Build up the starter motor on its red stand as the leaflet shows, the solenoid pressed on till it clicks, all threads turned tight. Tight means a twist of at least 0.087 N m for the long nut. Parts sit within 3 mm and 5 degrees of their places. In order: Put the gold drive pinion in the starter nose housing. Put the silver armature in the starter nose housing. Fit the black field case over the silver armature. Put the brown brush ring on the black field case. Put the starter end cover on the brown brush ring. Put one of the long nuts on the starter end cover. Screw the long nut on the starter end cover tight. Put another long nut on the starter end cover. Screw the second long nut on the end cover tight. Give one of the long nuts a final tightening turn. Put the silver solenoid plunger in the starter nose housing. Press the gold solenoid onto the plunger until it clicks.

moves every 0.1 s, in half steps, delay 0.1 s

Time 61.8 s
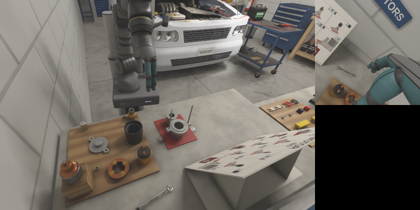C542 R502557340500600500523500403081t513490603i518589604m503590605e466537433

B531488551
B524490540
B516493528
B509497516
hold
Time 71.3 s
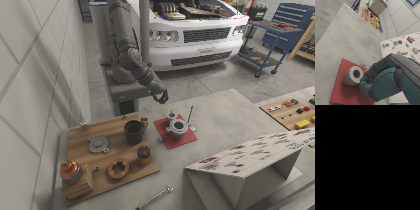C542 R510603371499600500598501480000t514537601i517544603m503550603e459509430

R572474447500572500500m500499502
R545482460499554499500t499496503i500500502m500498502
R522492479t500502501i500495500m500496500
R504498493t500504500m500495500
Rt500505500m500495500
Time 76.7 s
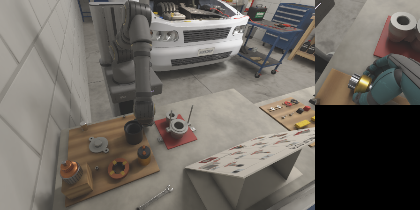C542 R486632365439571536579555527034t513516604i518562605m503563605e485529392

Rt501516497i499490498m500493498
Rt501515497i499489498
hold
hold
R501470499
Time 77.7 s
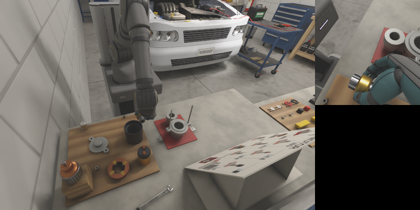C542 R488616365439571535579555527033t513517604i517562605m503562605e482522399

R542418501491504495500
R548424501483506489500
R558430502474510484500
R565436504470512483500
R572444505465512481500
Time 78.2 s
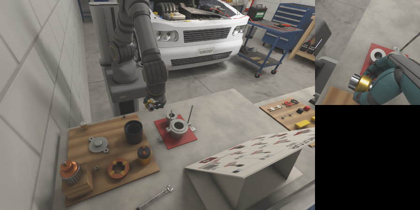C542 R500600366447580528585551515033t513517604i517562605m503562605e477515411

R577452506464512483500
R582458506463512484500
R585464506461514486500
R588472506461514486500
R588478506460512487500
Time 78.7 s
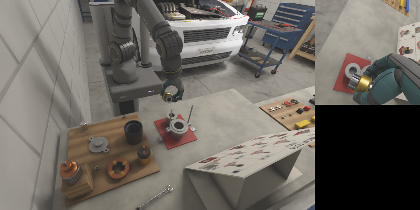C542 R519591366459591507591541493033t513517604i517562605m503562605e471511421

R588484506460512490500
R589490504460512490500
R588496506462512491500
R585504506463512493500
R579514506463512496500
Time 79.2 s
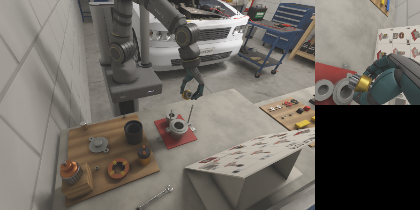C542 R539590367465592484592530474033t513517604i517562605m503562605e473510424

R572524505465510497500
R567534505467510497500
R560542504469510498500
R554552504467510500500
R547562503463510501500
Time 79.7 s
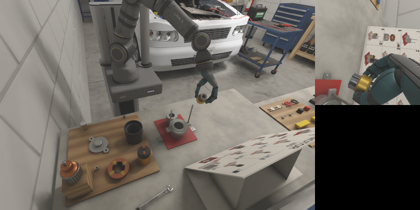C542 R555599368464585462589519459033t513517604i517562605m503562605e485514425

R541574503462512503500e590544538
R535582503459512503500
R528588502458512504500
R521590501458512504500
R514590500459514508500
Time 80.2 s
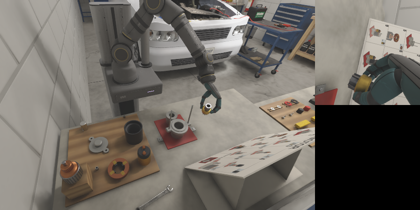C542 R562615368458571443585509448033t513517604i517562605m503562605e505527435

R508588500462514508500t499516497i500490498m501495499
R506578500466512510500
R501562499472508507500
R499538499
hold
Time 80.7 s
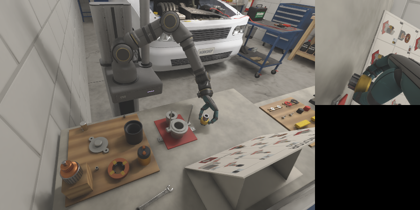C542 R563631368449553432580500440033t512517604i518562605m504563605e519546442

hold
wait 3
R499496499
hold
R497496497
hold
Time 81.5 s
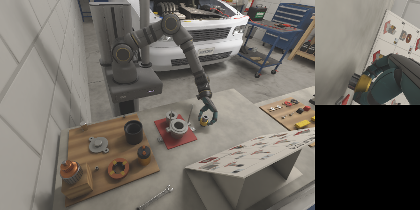C542 R563631368449553432580500440033t512517604i518562605m504563605e519546443

Rt501516496
hold
hold
R501502499
R503508500501500499500
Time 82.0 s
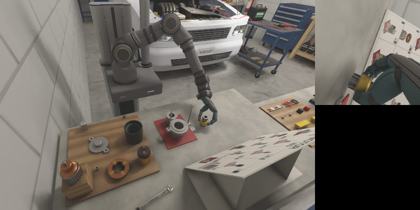C542 R563631368450553432580500440033t513517604i518562605m504563605e519546443

R501514499
R500516500
R499510499501500499500
hold
Rt502515496
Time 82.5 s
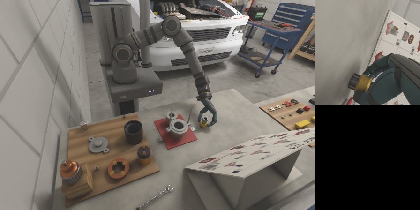C542 R563634368450554433580500440033t513517604i518562605m504563605e520548442

hold
hold
Rt501508499i500495499m500497499
Rt499500500i500499500m500499500
Rt499499500i500501500m500501500
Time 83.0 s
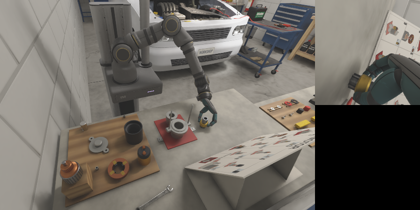C542 R563634368450554433580500440034t513516604i518562605m504563605e520548442

Rt500499500i500502500m500502500
Rt500499500i500502500m500503500
R500498500t500498500i500503500m500503500
R509488514t500491500i500508500m500508500
R519478526t500490500i500509500m500508500
R527470536t500492500
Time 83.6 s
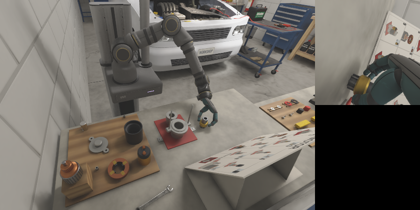C542 R565632370450554433580500440050t513508604i518570605m504571606e519547443

R527470536
R518478525
hold
hold
hold
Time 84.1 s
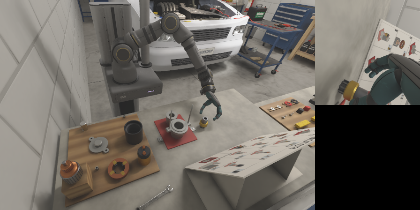C542 R569628375450554433580500440057t513504604i518573605m504574606e518545444

R498496496507504496500t500501500
R496492493512508490500
R494488489519512485500
R493486488523514481500
R491486486526516478500
R490484485526516475500
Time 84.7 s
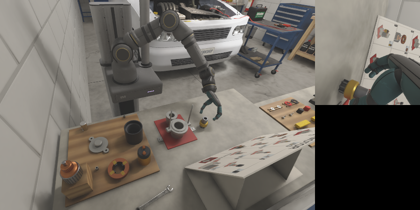C542 R568627374451566443576500435056t513505604i518573605m504574606e516540439

R490484485527516474500
R490484485526518472500
R490484485526518472500
R488484483525518471500
R488486483525518471500
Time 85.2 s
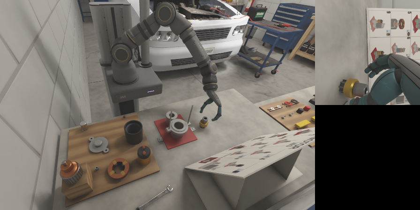C542 R566624372460585465566500425056t513505604i518573605m504574606e510532433

R487486485525518471500
R488486486523516470500
R487486485522516468500
R487486485522518468500
R487488485522518468500
